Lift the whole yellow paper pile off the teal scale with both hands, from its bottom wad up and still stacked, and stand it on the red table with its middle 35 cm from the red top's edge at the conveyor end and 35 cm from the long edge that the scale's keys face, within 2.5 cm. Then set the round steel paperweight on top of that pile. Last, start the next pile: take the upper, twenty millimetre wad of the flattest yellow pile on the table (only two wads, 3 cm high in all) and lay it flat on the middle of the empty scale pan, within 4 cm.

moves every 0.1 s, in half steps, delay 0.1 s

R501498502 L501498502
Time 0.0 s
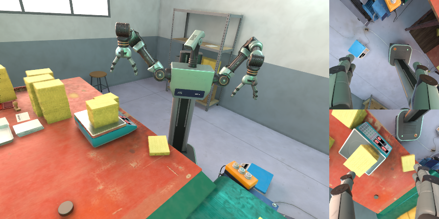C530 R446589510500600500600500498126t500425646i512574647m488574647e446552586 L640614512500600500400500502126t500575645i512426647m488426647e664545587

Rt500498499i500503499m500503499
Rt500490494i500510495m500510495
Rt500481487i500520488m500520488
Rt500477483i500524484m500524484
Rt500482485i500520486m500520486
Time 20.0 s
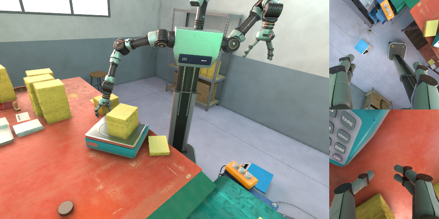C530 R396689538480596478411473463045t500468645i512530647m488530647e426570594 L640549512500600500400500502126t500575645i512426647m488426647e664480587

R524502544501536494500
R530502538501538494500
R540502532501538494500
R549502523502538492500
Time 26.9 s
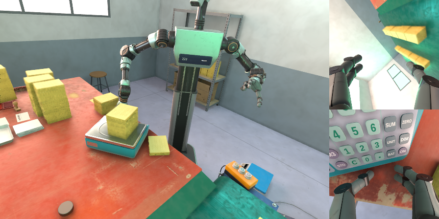C530 R429694543483599496408486537045t500468645i512530647m488530647e435583604 L618586452459525412569571488097t500559646i512445647m488445647e679599568

R490498480498496501500 L449488476530500524500t500493500i500511500m500511500
R487498480498494501500 L451490477530498524500t500492500i500511500m500511500
R480498473498494501500 L453488476530498524500t500492500i500511500m500511500
R474498464498492501500t500501500 L452488474529500522500t500491500i500512500m500512500
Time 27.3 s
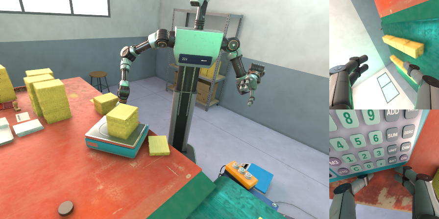C530 R428695541483599496408486536045t500467645i512530647m488530647e435585603 L607584447454535419556583504076t500551646i512458647m488458647e655614551

R472498456498490501500t500502500i500502500 L450492471529500522500t500491500i500512500m500512500
R466498448497488502500t500503500 L449492469530498524500t500491500i500505500m500505500
R466498444497488502500i500502500 L449492466530498524500t500489500i500505500m500505500
R466498441497486502500 L453492468529498522500t500488500
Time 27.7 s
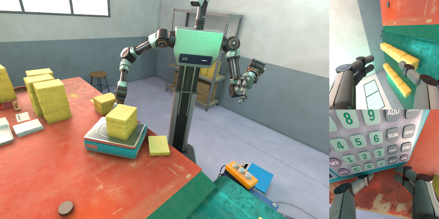C530 R423695536484599495406486530044t500469645i512531646m488530647e435587600 L597581442447543427541589523053t500541646i512470647m488470647e636615537

R466498441497486502500 L454492470529500522500t500496499i500506499m500506499
R470498443497486502500t500499501 L454490473530500524500t500498500i500501500m500501500
R470498443497486502500 L454490473530498524500t500497500
R471498440494486502500t500498501i500499500 L454490473529498522500t500496500
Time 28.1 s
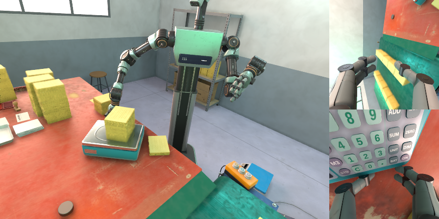C530 R416695527484598493403485519043t500470645i512532647m488530647e436591595 L586580436440548436525587542041t500532646i512474647m488474647e624610526

R470498436494486502500 L453490471529500522500
R475498435494486502500t500497501 L454492473529500522500
R476498434493486504500 L455492472530498524500
R479498435493486504500t500497500i500498500 L455490472530498524500
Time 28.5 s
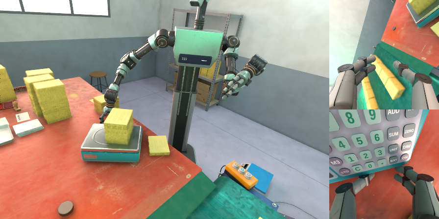C530 R410695517485598489401486509044t500470646i512532647m488530647e438596588 L576578431432550447511579560038t500529646i512473647m488473647e616604518

R482498433492484503500t500497500 L454490473528498525500
R484498432494484502500 L453490471528498525500
R487498432494486502500t500496501 L455492472527498523500
R489498431495486503500 L456492473529500522500
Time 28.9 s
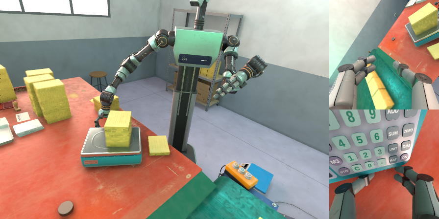C530 R405695506486598484401485499044t500469645i512531647m488530647e441600580 L565576425424548456497565576038t500529646i512473647m488473647e611597512

R493498431497486502500 L456492473530500524500
R494498428497486502500 L456490473528498525500
R496498428497486502500 L456492473527498523500
R499498429497486502500 L456492473529498522500
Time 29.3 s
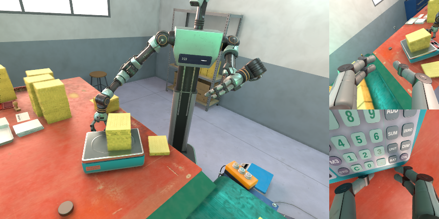C530 R402695495487598482402485488044t500469646i512531646m488530647e445604568 L555574420416543466487546588038t500529646i512473647m488473647e608590507

R504498428496486501500i500499501 L454490473530498524500
R506498432496488501500 L456492473527498523500
R508498435497490502500t500496500 L456492473527498523500
R509498449497492502500 L459492477526498521500
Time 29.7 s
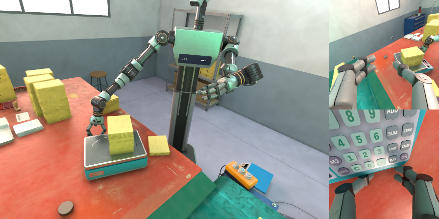C530 R400695484489597480404484478044t500469646i512531647m488530647e448603554 L544572414410535473481523595038t500529646i512473647m488473647e605582503

R512498459i500499500 L463492479523498521500
R511498473496498501500 L473494484518498517500
L485496491511500510500
Rt500497501 L494498494508500505500
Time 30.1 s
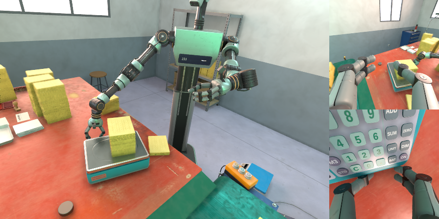C530 R400695478489597480405484473045t500468645i512530647m488530647e450602546 L536570410406525477478503597038t500529646i512473647m488473647e603573500

Ri500500499
L504500499
hold
R511498491
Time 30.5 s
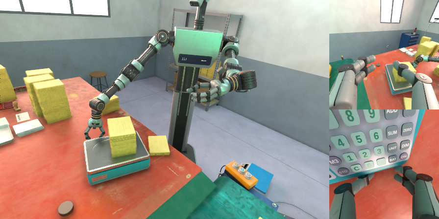C530 R400695477489597479405483473044t500469645i512530647m488530647e451602545 L534570409405524478478500597038t500529646i512473647m488473647e603571499

hold
hold
L505496504
Rt500496501
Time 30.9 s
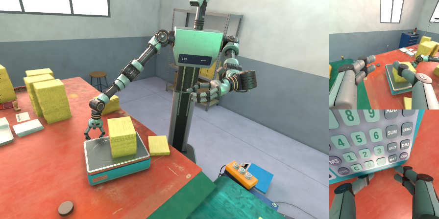C530 R400695476489597479405483473044t500469645i512530646m488530647e451601545 L534570409405524478478500597038t500529646i512473647m488473647e603571499

R508498495
hold
hold
Ri500500501
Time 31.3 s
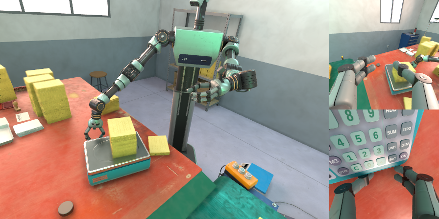C530 R400695476489597478405483473045t500468646i512530646m488530647e451601545 L535570409405524478478500597038t500529646i512473647m488473647e603572499

R506498501 L502498503
R502498511
R498500516
R497498514t500499500 L503498505
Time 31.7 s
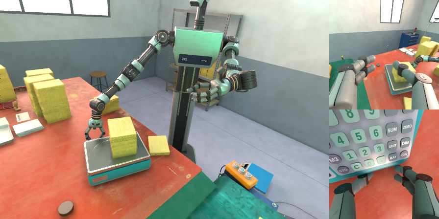C530 R400695477489597478405483474047t500466646i512530647m488530647e451602546 L535570409405524478478500597038t500529646i512473647m488473647e603572499

Rt500502500
Rt500503500
R502496503
Rt500502499
hold
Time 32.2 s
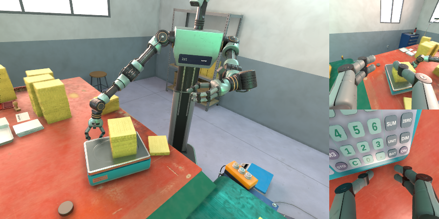C530 R400695478489597478405483474045t500468646i512530647m488530647e450602547 L534570409405524478478500597038t500529646i512473647m488473647e603572499

L503502505
R502496503e498506501 L503506505e502504499
Re496512505 L503508505e501506497
Re495514508 L502508503e501508497
R501494502e494516509 L502512503e501508497
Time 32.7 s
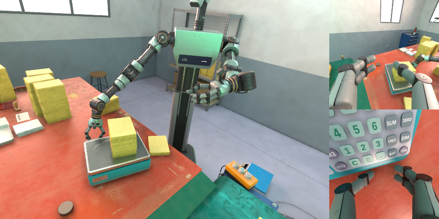C530 R400695478489597478405483474044t500469645i512530647m488530647e450604549 L535572409405524478478500597038t500529646i512473647m488473647e603574499

Re494518509 L502516503e501512497
Re492518510 L505518504e501516497
Re492520510 L505520504e501518497
Re490522511 L503522505e501520497
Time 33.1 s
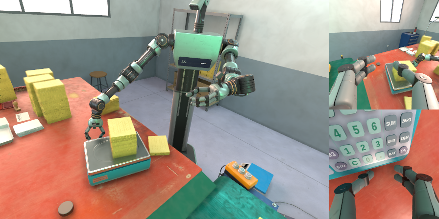C530 R400695478489597478405483474044t500469645i512530647m488530647e448607552 L534575409405524478478500597038t500529646i512473647m488473647e603577499

Re489524512 L502526503e501524497
Re489524512 L502526503e501524497
Re489524512 L502528503e501526497
Re486524511 L503530505e501530497
